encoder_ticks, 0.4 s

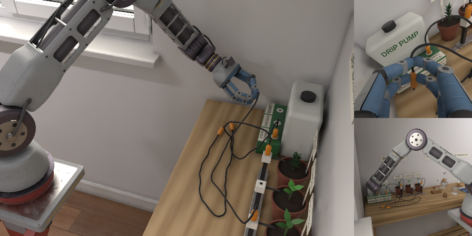R joints 30 49 92 -84 59 -112, 756 -521 140, -20 -87 -45, -86 38 -35, 0, tips 18 -3 144, 18 6 145, -18 12 144, -18 -11 144. Torso joints 434. Base. Camera -199 -598 809, 73 25 -63, 33 -95 0
2384,2607,3091,1093,2721,776,0,18,-3,144,18,6,145,-18,12,144,-18,-11,144,434,0,0,2048

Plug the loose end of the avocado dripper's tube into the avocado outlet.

2429,2645,3192,694,2824,847,0,19,32,114,18,-44,95,-18,-40,98,-18,40,99,434,0,0,2048
